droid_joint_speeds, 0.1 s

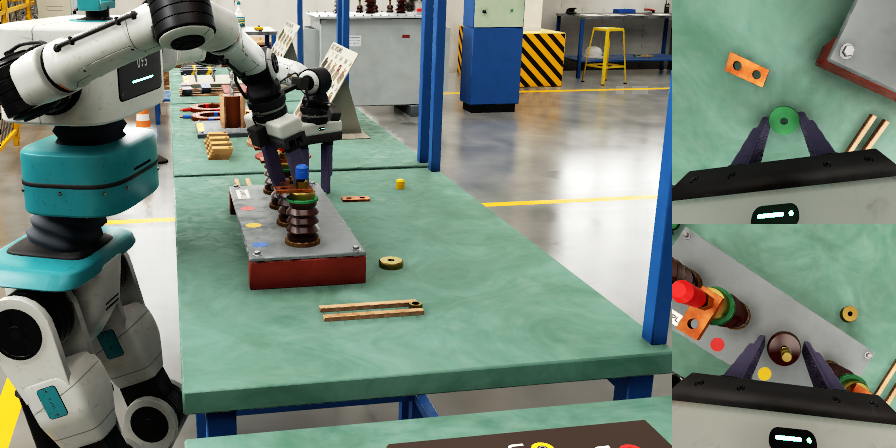R joints 114 14 -112 109 -85 57 48, 420 34 109, 20 20 -96, 71 -71 0, 69. L joints 86 84 -99 105 -94 78 -18, 378 460 13, 0 0 -100, -64 -77 0, 55. Torso joints 370. Base. Camera 761 -1531 532, -16 95 -28, 99 17 0

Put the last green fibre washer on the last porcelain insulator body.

[0.03, 0.01, 0.03, -0.01, 0.05, 0.03, -0.03, 0.46, 0.03, -0.02, 0.03, 0.01, 0.02, 0.06, 0.02, 0.63, 0.001, 0.000, 0.000, 0.00]
